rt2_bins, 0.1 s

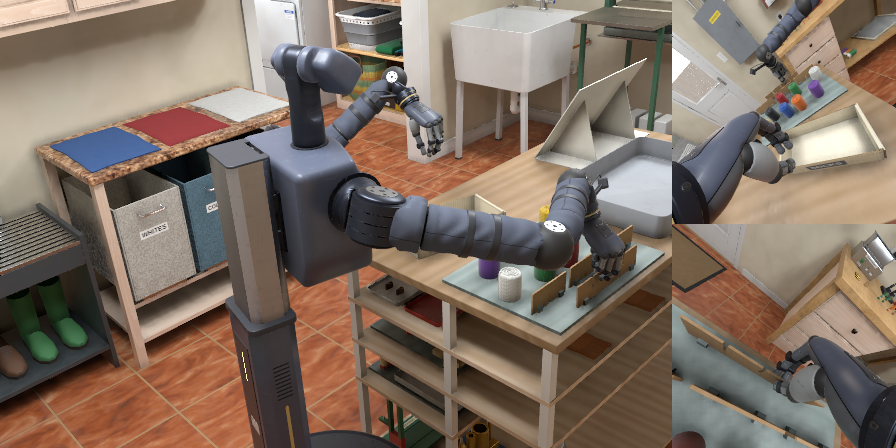R 620 -289 61, -3 13 -99, 22 -97 -14, 2, tips 15 37 125, 25 53 126, 7 54 126, -10 40 66, -21 39 60. L 524 262 222, 3 -14 -99, -22 97 -14, 13, tips 15 -33 125, 23 -60 125, 6 -61 125, -10 -40 66, -22 -39 59. Base. Camera -542 -1297 973, 39 80 -45, 87 -48 -9

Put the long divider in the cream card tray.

0 128 128 129 128 128 128 255 129 132 126 128 127 127 128 126 127 128 128 127 128 128 127 128 129 128 128 128 128 221 128 128 128 128 128 128 128 128 128 128 128 128 128 128 128 128 128 128
